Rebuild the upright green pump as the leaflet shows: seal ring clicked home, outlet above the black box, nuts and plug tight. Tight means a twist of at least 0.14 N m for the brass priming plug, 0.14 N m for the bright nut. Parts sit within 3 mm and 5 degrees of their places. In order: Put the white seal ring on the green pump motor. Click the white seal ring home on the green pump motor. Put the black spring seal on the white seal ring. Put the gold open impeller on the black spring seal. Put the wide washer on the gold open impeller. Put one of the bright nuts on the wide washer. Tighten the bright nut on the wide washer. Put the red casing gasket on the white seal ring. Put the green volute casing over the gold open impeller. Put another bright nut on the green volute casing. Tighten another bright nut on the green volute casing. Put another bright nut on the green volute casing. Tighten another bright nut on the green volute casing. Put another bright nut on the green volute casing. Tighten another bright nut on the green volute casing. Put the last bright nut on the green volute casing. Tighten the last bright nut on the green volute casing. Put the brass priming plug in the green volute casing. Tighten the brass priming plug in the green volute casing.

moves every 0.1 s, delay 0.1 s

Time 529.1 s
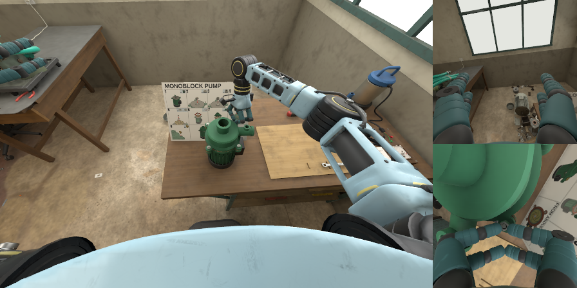C557 R526619354501595470447526581008t519487609i519511607m481508607r481492607e569563307 L388535331489507599599514510112t519566631i519434631m481434631r481566631e389591229

R493502504499438520500i500500502r500497502
R492501503500440519500t500505500i500497502m500497502r500503502
R494500501500456514500i500496501
Rt500500499i500498501m500496501
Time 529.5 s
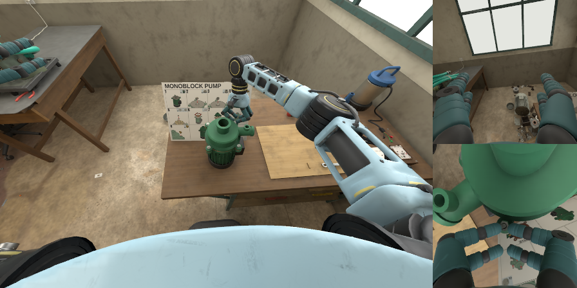C557 R524619355500595470408512537006t519489609i519511609m481510608r481490608e566563308 L388535331489507599599514510112t519566631i519434631m481434631r481566631e389591229

Rt500501499m500499500r500501500
R501501499500500500500t500504497i500496497m500496497r500504497
R504500498500518494500t500505497i500495496m500496496r500504496e501498501
R507500497501537488500m500495496r500505496e507498500
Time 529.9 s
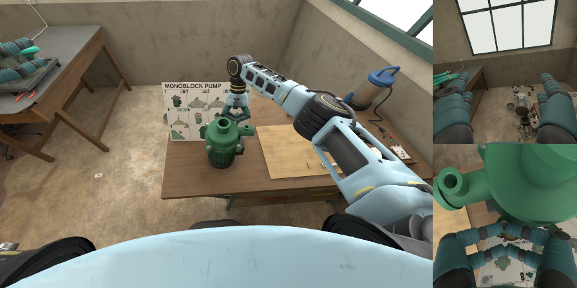C557 R523619356500595470402506518003t519490609i519509609m481507609r481494608e565563308 L388535331489507599599514510112t519566631i519434631m481434631r481566631e389591229

R509499495501552483500t500506497i500494496m500495496
R510498494501559481500t500506496r500505497
R509498492500562481500i500493496m500494496r500505496
R507498491501560482500t500505496i500495497m500496497r500504497
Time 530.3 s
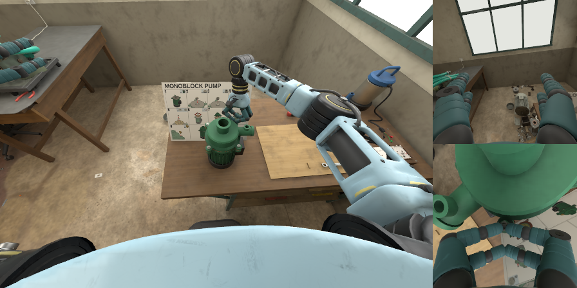C557 R525619355501595470427521565003t519490610i519509608m481506608r481494608e569563308 L388535331489507599599514510112t519566631i519434631m481434631r481566631e389591229

R505498492500544486500t500502499i500498499m500499499r500501499
R503499495500523493500t500499500i500501500m500501500r500499500
R500500500500492502500t500497500i500503501m500503500r500497500
R498501503500466511500
